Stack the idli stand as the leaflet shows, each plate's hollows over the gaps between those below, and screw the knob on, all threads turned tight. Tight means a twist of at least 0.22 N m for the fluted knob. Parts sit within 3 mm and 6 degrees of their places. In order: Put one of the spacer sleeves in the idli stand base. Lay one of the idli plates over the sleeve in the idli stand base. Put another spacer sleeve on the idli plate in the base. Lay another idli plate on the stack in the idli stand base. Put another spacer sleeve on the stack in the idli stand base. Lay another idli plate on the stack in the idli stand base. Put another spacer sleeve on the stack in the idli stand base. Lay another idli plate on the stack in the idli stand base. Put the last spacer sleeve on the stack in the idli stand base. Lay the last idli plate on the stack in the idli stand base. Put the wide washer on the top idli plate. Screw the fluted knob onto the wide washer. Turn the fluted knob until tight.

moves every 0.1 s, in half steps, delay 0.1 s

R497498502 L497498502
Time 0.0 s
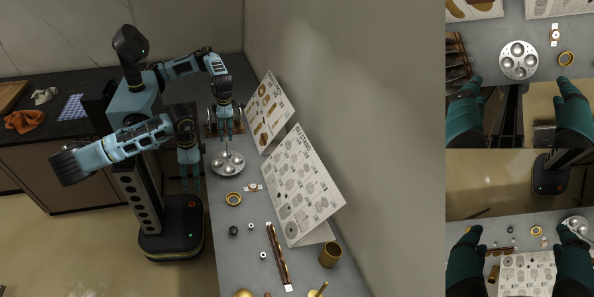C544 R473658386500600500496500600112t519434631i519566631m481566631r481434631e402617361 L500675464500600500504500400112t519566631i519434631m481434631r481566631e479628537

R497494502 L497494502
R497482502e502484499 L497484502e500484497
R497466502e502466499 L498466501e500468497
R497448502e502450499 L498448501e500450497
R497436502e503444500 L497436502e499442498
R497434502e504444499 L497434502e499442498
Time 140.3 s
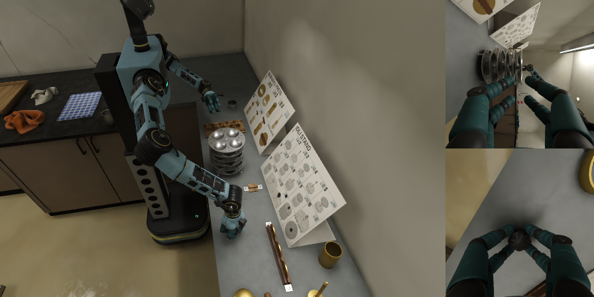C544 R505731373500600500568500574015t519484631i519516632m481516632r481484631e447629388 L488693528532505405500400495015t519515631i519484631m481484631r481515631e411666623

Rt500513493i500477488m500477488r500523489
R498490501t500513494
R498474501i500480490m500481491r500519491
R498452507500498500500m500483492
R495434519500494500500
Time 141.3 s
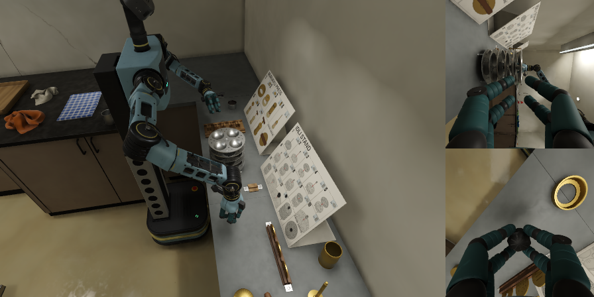C544 R505715383499600499557501582011t520486629i519513630m481511629r481487630e440620386 L487693528532505405500400495015t519515631i519484631m481484631r481515631e411666623

R491416607501458504500
R492418609501456504500
R493418610502456503500
R496418611504456502500
R498418609504458499500
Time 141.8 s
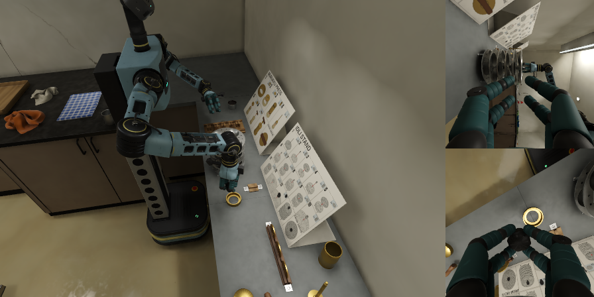C544 R503697405497600497529503596011t520486629i519513630m481511629r481487630e436616386 L487693528532505405500400495015t519515631i519484631m481484631r481515631e411666623

R499422611506458498500
R497428612506456498500
R497436615507454499500t498512495i501480490m501484492r501519490
R496448613504454499500
R494460615504454499500
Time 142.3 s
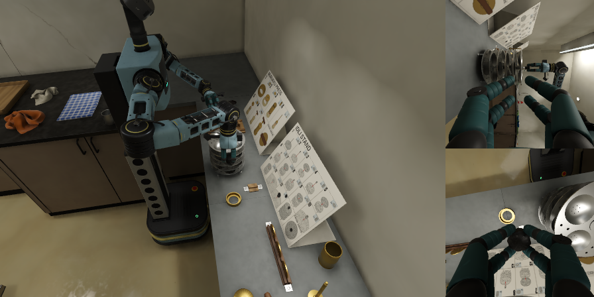C544 R503681429499600500497500600011t520486629i519513630m481511629r481487630e441618387 L487693528532505405500400495015t519515631i519484631m481484631r481515631e411666623

R493474613502454499500
R490484613502454499500
R489492611500454500500e588536537
R490496606500458500500e586534544
R490504590499462498500
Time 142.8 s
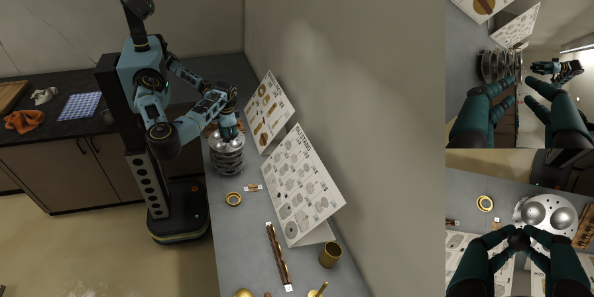C544 R502675453500600501464499593011t519486630i519513630m481512629r481487630e457626392 L488693528532505405500400495015t519515631i519484631m481484631r481515631e411666623

R492514570499472498500i501479490m501484493r501519491
R494526541i501479490m501484493r501519491
R495528519502478499500i501479490m501484493r501519491
R495520504503444500500i501479490m501483493r501519491
R497508500503406500500i501479490m501483493r501519491
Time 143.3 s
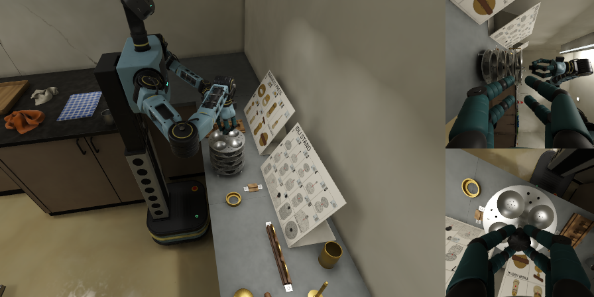C544 R501679467500600499446501584011t519486630i519513630m481512630r481487630e468632399 L488693528532505405500400495015t519515631i519484631m481484631r481515631e411666623

R499502498500382500500i501479489m501483492r501519490
R500498500500374500500i501479490m501483492r501519491
R497498500499372498500i501479490m501483492r501519491
R497498500500372500500i501479490m501483492r501519491
R497500500502372499500i501479490m501483492r501519491
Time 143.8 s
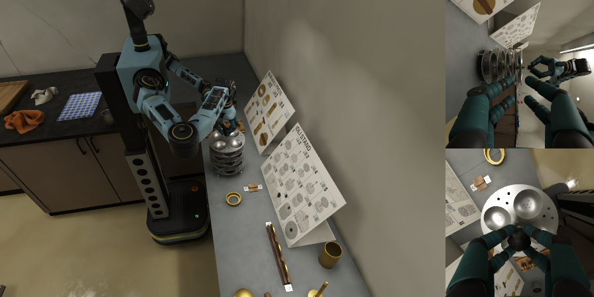C544 R501680467500600500402500519011t519486630i519513630m481512630r481487630e468632398 L488693528532505405500400495015t519515631i519484631m481484631r481515631e411666623

R497500500500374500500i501479489m501483492r501519490
R497498500500374497500i501479489m501483492r501519490e500494500
R497498500499388498500i501479489m502483492r501519490
R497498500500426500500i502479490m502483492r502519491
Ri502479490m502483492r502519491
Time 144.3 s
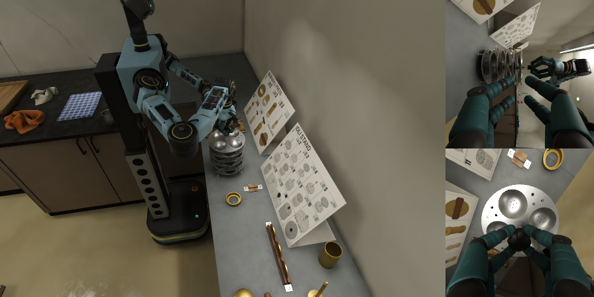C544 R501680467500600500426500433011t519486630i519513630m481512630r481487630e468632398 L488693528532505405500400495015t519515631i519484631m481484631r481515631e411666623

Ri502479489m502483492r502519490
Ri502479489m502483492r502519490
Ri502479489m502483492r502519490
R498500501500496500500i502479489m502483492r502519490
R497502500500488500500i502479489m502483492r502519490
R497504500500484500500i502479489m502483492r502519490
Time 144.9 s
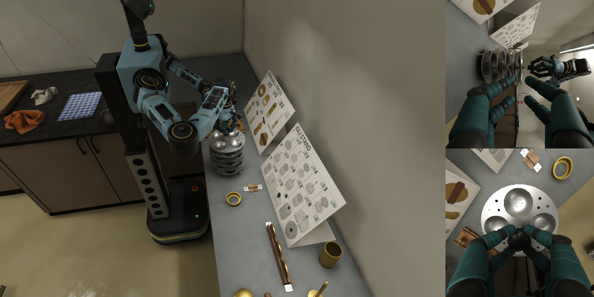C544 R501680467499600500437500422011t519486630i519513630m481512630r481487630e468631398 L487693528532505405500400495015t519515631i519484631m481484631r481515631e411666623

R498508497i502479489m502483492r502519490
R497512500i502479489m502483492r502519490
R497514500500498500500i502479489m502483492r502519490
R497514500i502479489m502483492r502519490
R497512500i502479489m502483492r502519490
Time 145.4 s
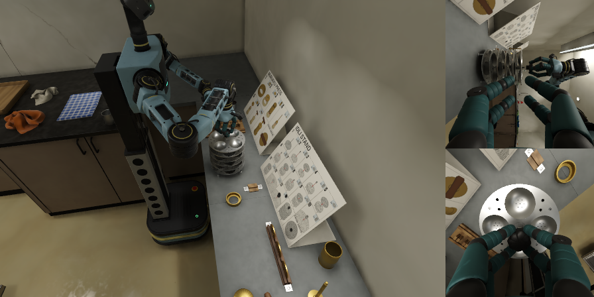C544 R501682467499600500443500418011t519486630i519513630m481512630r481487630e468632398 L487693528532505405500400495015t519515631i519484631m481484631r481515631e411666623

R497512500i502479489m502483492r502519490
R498512501i502479489m502483492r502519490
R498512501i502479489m502483492r502519490
R498510501i502479489m502483492r502519490
Ri502479489m502483492r502519490
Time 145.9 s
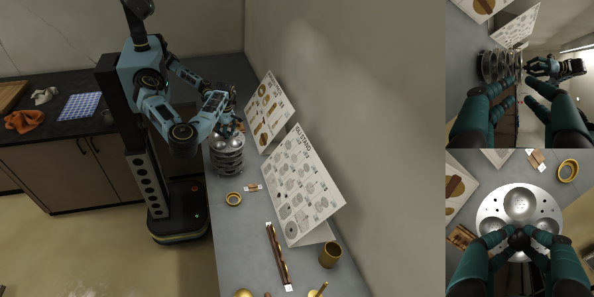C544 R501685466499600500443499418011t519486630i519513630m481512630r481487630e467633398 L487693528532505405500400495015t519515631i519484631m481484631r481515631e411666623

R498498501i502479489m502483492r502519490
Ri502479489m502484492r502519490
Ri502479489m502484492r502519490
Ri502479489m502483492r502519490
Ri502479489m502483492r502519490
Ri502479489m502483492r502519490
R498500501502508499500i502479489m502483492r502519490
R498500501502546499500i502479489m502484492r502519490
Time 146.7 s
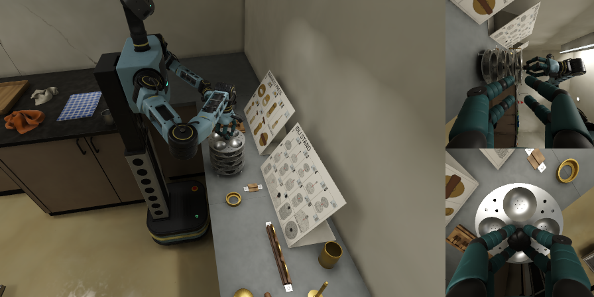C544 R501685466499600500443500418011t519486629i519513630m481512630r481487630e467633398 L487693528532505405500400495015t519515631i519484631m481484631r481515631e411666623

R498500501500590500500i502479489m502483492r502519490
R498500501500622500500i502479489m502483492r502519490
R498502501500636500500i502479489m502484492r502519490
R498502501500638500500i502479489m502484492r502519490
R498502501500640500500i502479489m502484492r502519490
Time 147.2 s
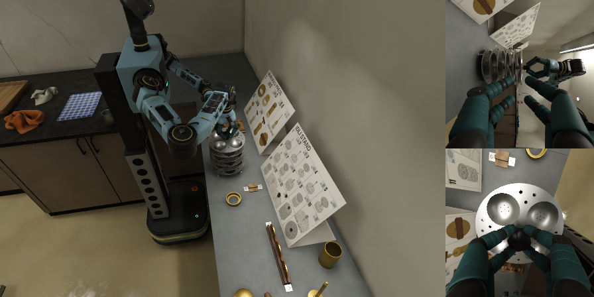C544 R501685467500600500403500476011t519486629i519513630m481512630r481487630e467634398 L487693528532505405500400495015t519515631i519484631m481484631r481515631e411666623

R498502501500640500500i502479490m502484493r502519491
R497502500500640500500i502479490m502484493r502519491
R497502500500640500500i502479490m503484493r502519491e500500500
R497502500500640500500i502479490m503484493r502519491
R497502500500640500500i502479490m503484493r502519490
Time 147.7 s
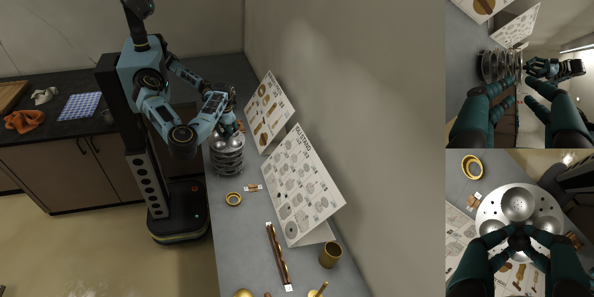C544 R501686467500600500430500571011t519486629i519513630m481512630r481487630e467635398 L488693528532505405500400495015t519515631i519484631m481484631r481515631e411666623

R497502500500638500500i503479490m503484493r503519490
R497502500500638500500i503479490m503484493r503519490
R497502500500638500500i503479490m503484493r503519490
R496502501500640500500i503479490m503484493r503519491
R496502501500640500500i503479490m503484493r503519491
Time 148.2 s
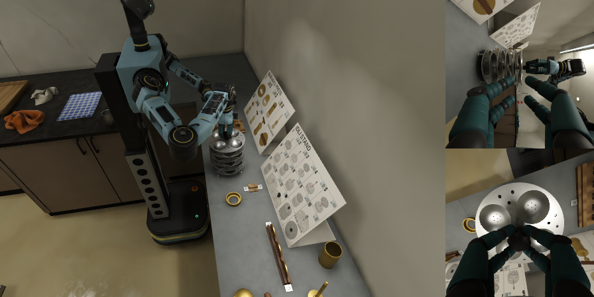C544 R501686467500600499525500597011t519486629i519513630m481512630r481487630e467636399 L487693528532505405500400495015t519515631i519484631m481484631r481515631e411666623

R496502501502640499500i503479490m503484493r503519490e500500500
R496502501502640499500i503479490m503484493r503519490
R496502501500638500500i503479490m503484493r503519490
R496502501501638502500i503479490m503484493r503519491
R496502501501638502500i503479490m503484493r503519491
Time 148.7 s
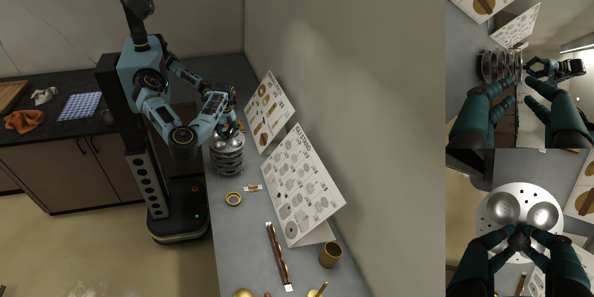C544 R501686466500600499596500528011t519486629i519513630m481512630r481487630e467636399 L487693528532505405500400495015t519515631i519484631m481484631r481515631e411666623

R496502501500640500500i503479489m503484492r503519490
R496502501500640500500i503479490m503484493r503519491
R496502501500640500500i503479490m503484493r503519491
R497502502500640500500i503479490m503484493r503519491e500502500
R497502502500640500500i503479490m503484493r503519491
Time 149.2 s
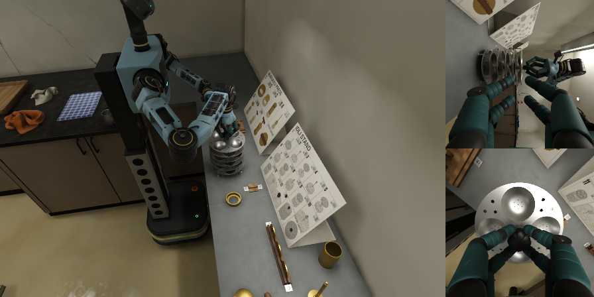C544 R501686466500600500573500431011t519486629i519513630m481512630r481487630e466638399 L487693528532505405500400495015t519515631i519484631m481484631r481515631e411666623

R497502502500638500500i503479489m503484493r503519490
R497502502500632500500i503479489m503484493r503519490
R497502502500592500500i503479490m503484493r503519491
R497502502500550500500i503479490m503484493r503519491
Ri503479490m503484493r503519491
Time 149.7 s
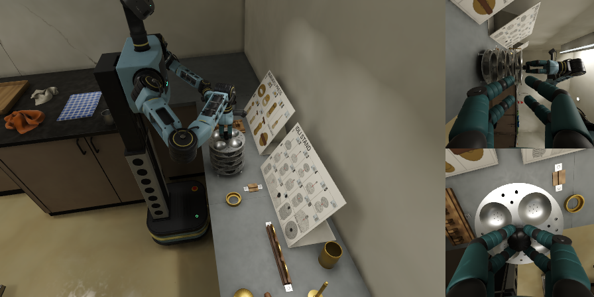C544 R501686466500600500491500400011t519486629i519513630m481512630r481487629e466639399 L487693528532505405500400495015t519515631i519484631m481484631r481515631e411666623

Ri503479490m503484493r503519491
Ri503479489m503484493r503519490
R498498501500500500500i503479489m503484493r503519490
Ri503479490m503484493r503519491
Ri503479490m503484493r503519491
Ri503479489m503484493r503519490
Ri503479489m503484493r503519490
Rt498512495i503479489m503484493r503519490
Ri503479489m503484493r503519490
Ri503479489m503484493r503519490
Rt499511495i503480490m503484493r503518491
Rt499505498i502490496m502492497r502509496
Rt500499500i500501500m500501500r500499500
Rt500498500i500502500m500502500r500498500
Rt500496500i500504500m500504500r500496500
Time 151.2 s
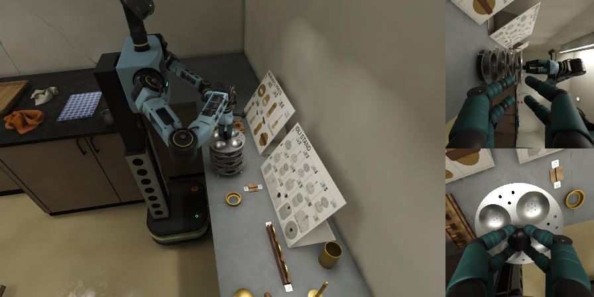C544 R501686466500600500487500401014t519485630i519515630m481513630r481486630e466639399 L487693528532505405500400495015t519515631i519484631m481484631r481515631e411666623

Rt499490500i500510500m500511500r500490500
Rt499488501i500511501m500513501r500488501
Rt500493501i500510501m500512501
Ri500504501m500505501r500496501
R497500500500470500500i500501500m500501500
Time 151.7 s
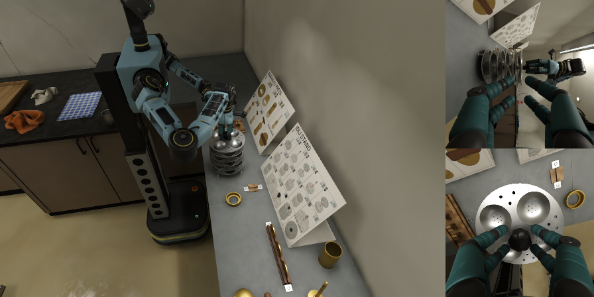C544 R501686467500600500487500401036t519474631i519526631m481527631r481474631e466639399 L488693528532505405500400495015t519515631i519484631m481484631r481515631e411666623

R497500500500426500500m500499500
R497500500500386500500i500499500
R497498500500368500500
R497496500500362500500
R498494501500362500500
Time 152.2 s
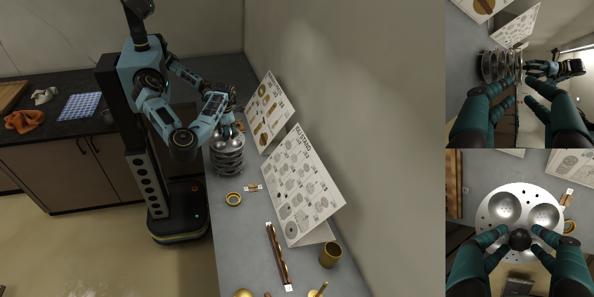C544 R501686466500600499550500413036t519474631i519526631m481526631r481474631e466639399 L487693528532505405500400495015t519515631i519484631m481484631r481515631e411666623

R498496501500362500500
R498496501500362500500
R497498500500362500500
R497498500500362500500
R497500500500362500500e502490499
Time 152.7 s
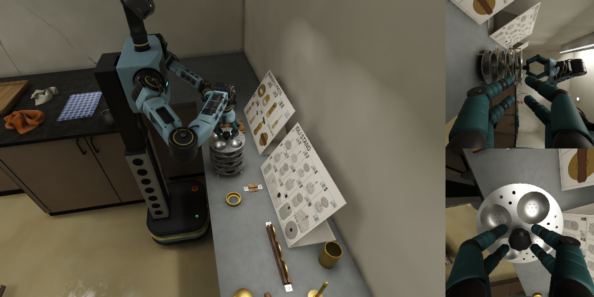C544 R501685467500600499600500498036t519474631i519526631m481526631r481474631e467638399 L488693528532505405500400495015t519515631i519484631m481484631r481515631e411666623

R497500500500362500500
R497500500500362500500
R497498500500362500500
R498498501500362500500
R498498501500362500500
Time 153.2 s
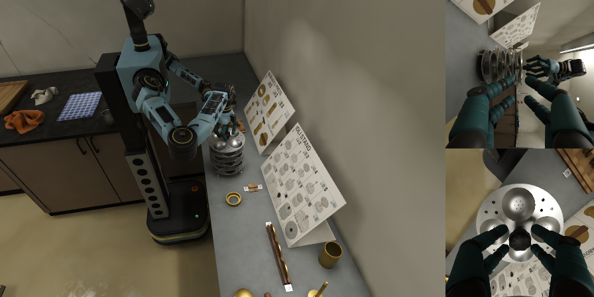C544 R501685467501600500554500584036t519474631i519526631m481526631r481474631e466636398 L487693528532505405500400495015t519515631i519484631m481484631r481515631e411666623

R498500501500362500500
R497500500500362500500
R497500500499362498500e503490500
R499498498499362498500
R499498498499362498500
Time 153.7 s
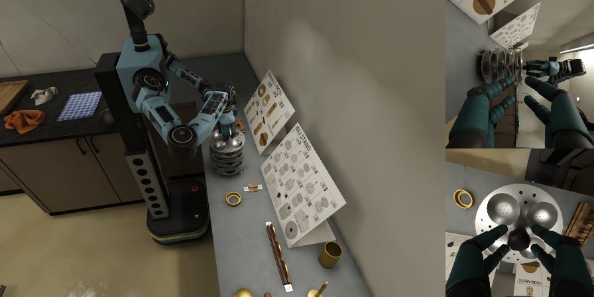C544 R501685467500600501455500589036t519474631i519526631m481526631r481474631e466635398 L488693528532505405500400495015t519515631i519484631m481484631r481515631e411666623

R497498500500362500500
R497500500500362500500
R497500500500362500500
R497500500499362498500
R498498501499362498500
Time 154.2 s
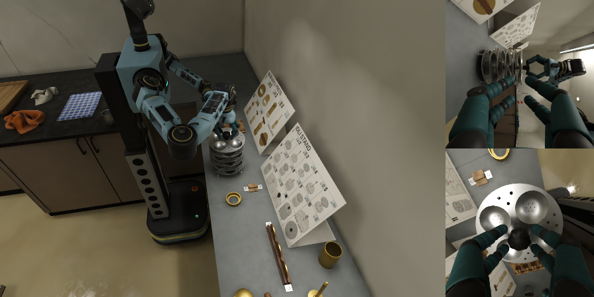C544 R501685466500600501400500508036t519474631i519526631m481526631r481474631e467634398 L487693528532505405500400495015t519515631i519484631m481484631r481515631e411666623

R498498501499362498500
R498498501500362500500
R497500500500390500500
R497500500500434500500
hold
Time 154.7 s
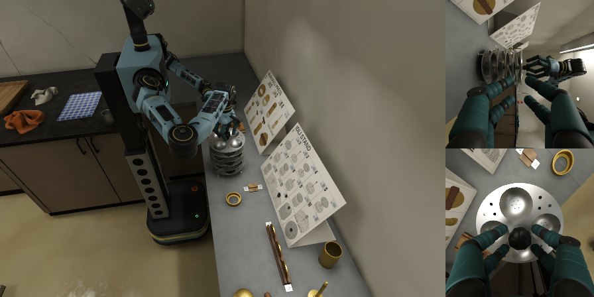C544 R501685467499600500436500423036t519474631i519526631m481526631r481474631e467634398 L488693528532505405500400495015t519515631i519484631m481484631r481515631e411666623

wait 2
Ri500499500m500499500r500501500
Rt500511500i500488500m500488500r500512500
hold
Rt500511500i500488500m500488500r500512500
Rt500502500i500496499m500496499r500504499
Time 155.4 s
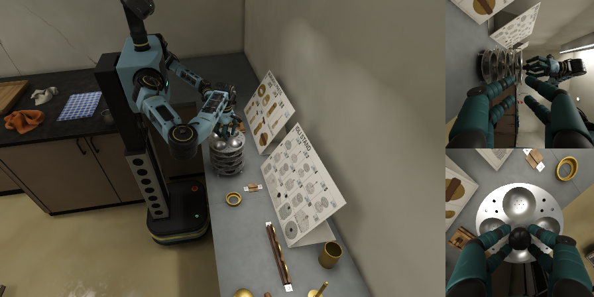C544 R501685467500600500440500420021t519482631i519518631m481519631r481482631e467634398 L487693528532505405500400495015t519515631i519484631m481484631r481515631e411666623

Rt500505497i500490495m500492496r500508496
Rt500509496i500484492m500486493r500514493
R497498500500528500500i500484493
R497498500500572500500e502492499
R497500500500612500500m500489496
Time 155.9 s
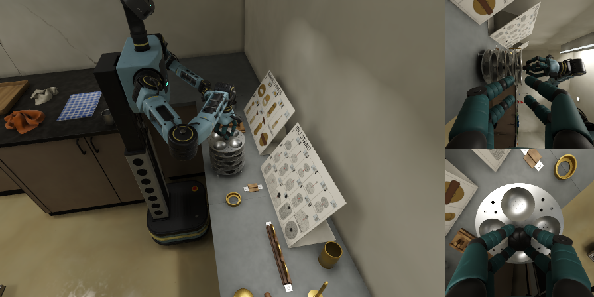C544 R501685466500600500434500425013t519485630i519515630m481513629r481487630e467634398 L488693528532505405500400495015t519515631i519484631m481484631r481515631e411666623

R498500501500632500500i500485493m500488495r500514494
R497500500500638500500t499510496i500483492m500486494r500516493
R497502500500638500500t499511495i500481491m500484493r500518492
R497502500500638500500t499512495i500480490m500483492r500519491
R497502500500638500500
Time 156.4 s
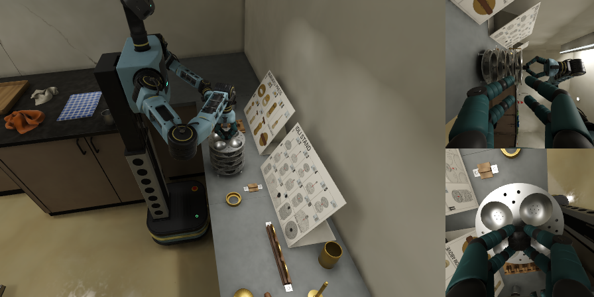C544 R501686467500600500401500512012t519486629i519514630m481512629r481487630e467634398 L488693528532505405500400495015t519515631i519484631m481484631r481515631e411666623

R497502500500640500500
R497502500500640500500
R497502500500638500500
R497502500500638500500
R497502500501638502500
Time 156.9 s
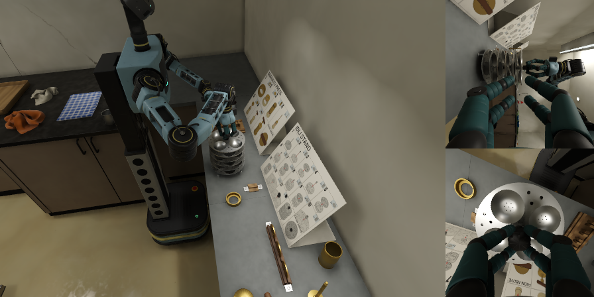C544 R501686467501600500459500591011t519486629i519514630m481512629r481487630e467635398 L488693528532505405500400495015t519515631i519484631m481484631r481515631e411666623

R497502500501638502500e501500502
R496502501501638502500
R496502501500638500500
R496502501500640500500
R496502501500640500500
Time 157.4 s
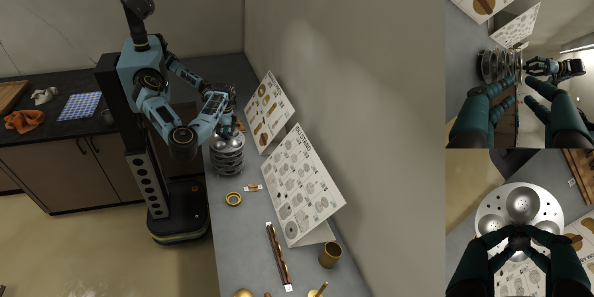C544 R501686466500600500557500582011t519486629i519514630m481512629r481487630e467636399 L488693528532505405500400495015t519515631i519484631m481484631r481515631e411666623

R496502501500638500500
R496502501500638500500
R496502501500638500500
R496502501502638499500
R496502501502638499500e498498497
